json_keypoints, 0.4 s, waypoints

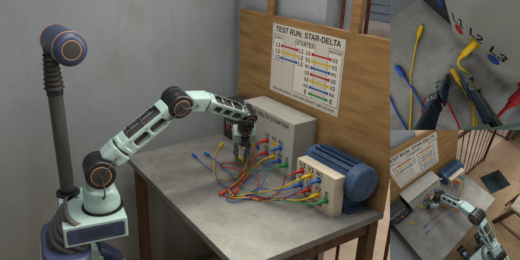R 681 233 36, 14 48 -86, 95 -30 -1, 29. Base. Camera -121 -1508 949, 30 87 -38, 95 -32 -1
{"arm": {"points": [664.1, 175.0, 140.1, 657.7, 240.2, 36.7, 704.3, 225.5, 36.1]}, "base": [0.0, 0.0, 0.000]}

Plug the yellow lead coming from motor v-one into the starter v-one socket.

{"arm": {"points": [664.5, 174.0, 127.6, 658.4, 239.3, 24.1, 705.5, 224.3, 23.7]}, "base": [0.3, 0.0, 0.000]}
